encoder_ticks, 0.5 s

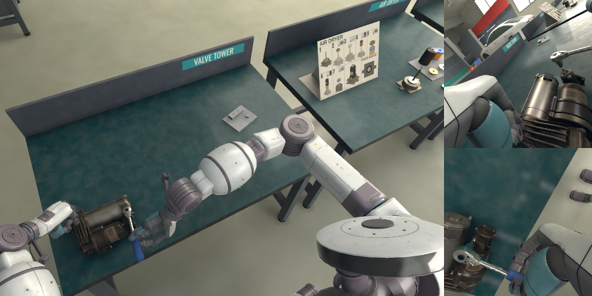R joints 126 6 -89 99 -94 57 21, 625 384 127, 19 93 -32, -21 -28 -94, 13, tips 21 41 153, 34 71 154, 9 76 154. L joints 111 69 -70 69 125 -68 -64, 811 539 97, 12 -16 -98, -55 81 -20, 0, tips 30 -55 100, 25 -63 154, 8 -54 93. Torso joints 275. Base. Camera 209 401 1134, 45 -37 -81, -58 -81 5
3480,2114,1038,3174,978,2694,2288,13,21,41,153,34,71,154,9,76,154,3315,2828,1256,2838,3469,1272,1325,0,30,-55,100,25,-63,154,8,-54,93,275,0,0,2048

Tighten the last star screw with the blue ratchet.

3415,2141,1124,2993,1275,2939,1578,0,35,87,129,32,58,149,7,47,137,3305,2820,1248,2829,3460,1277,1318,0,30,-54,100,24,-68,155,8,-54,93,275,0,0,2048
